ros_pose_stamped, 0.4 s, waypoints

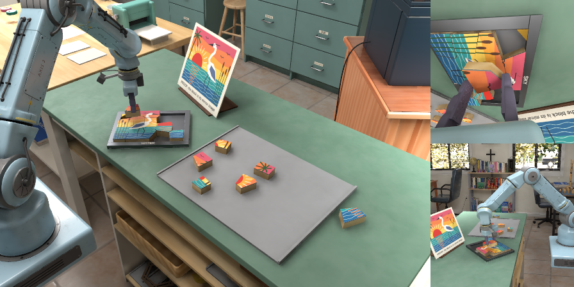R 556 215 84, -5 -7 -100, 58 81 -9, 46. Base. Camera -91 -781 754, 58 56 -59, 69 -73 -1
pose: {position: {x: 0.5563, y: 0.2149, z: 0.0844}, orientation: {x: -0.304, y: -0.952, z: 0.043, w: 0.015}}
gripper: {position: 0.0464}
base: {forward: 0.0000, left: 0.0000, turn_left: 0.000}

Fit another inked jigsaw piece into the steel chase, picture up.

pose: {position: {x: 0.5559, y: 0.2727, z: 0.0740}, orientation: {x: -0.253, y: -0.966, z: 0.046, w: 0.013}}
gripper: {position: 0.0378}
base: {forward: 0.0000, left: 0.0001, turn_left: 0.000}
